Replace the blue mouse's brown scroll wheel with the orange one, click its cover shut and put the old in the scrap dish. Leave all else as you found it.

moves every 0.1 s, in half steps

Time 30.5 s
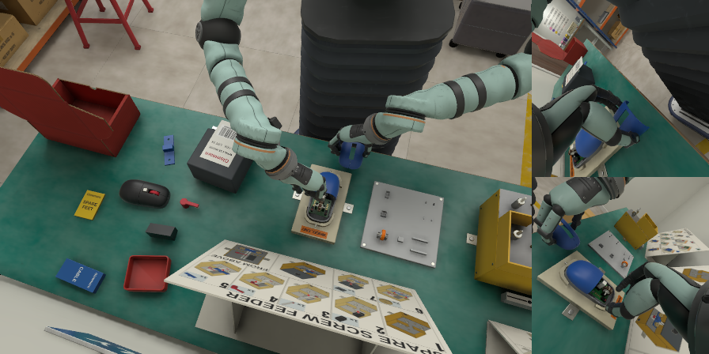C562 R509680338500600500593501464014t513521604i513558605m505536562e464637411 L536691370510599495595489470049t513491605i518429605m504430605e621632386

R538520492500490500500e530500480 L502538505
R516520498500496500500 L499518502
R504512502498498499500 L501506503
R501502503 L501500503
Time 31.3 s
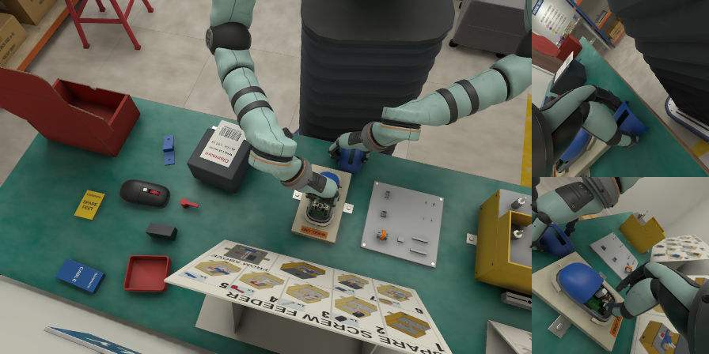C562 R516685336500600500596500470014t513521604i513558605m505536562e469637409 L537699371511599497595489470049t513491605i518429605m504430605e619633388

R503516499500504500500 Lt500499500i500501500m500501500
R504514500500504500500t500504500i500497500 Lt500501500i500499500m500499500
R502510501t500504500i500497500 Lt500501500i500498500m500498500
Ri500497500 Lt500502500i500497500m500497500
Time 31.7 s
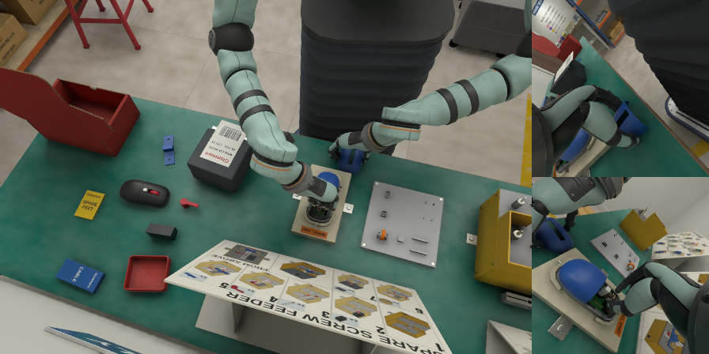C562 R516689336500600500595500468007t513526604i513554605m505536562e470638409 L537699371511599497595489470053t513493605i518427605m504428605e619633388

Rt500504500i500497500 L499494502t500503500i500497500m500497500
Rt500504500i500497500 L499478502t500508500i500492500m500492500
Ri500496500 L501460503t500508500m500492500
Rt499504500 L502456501t500506500i500495500m500494500
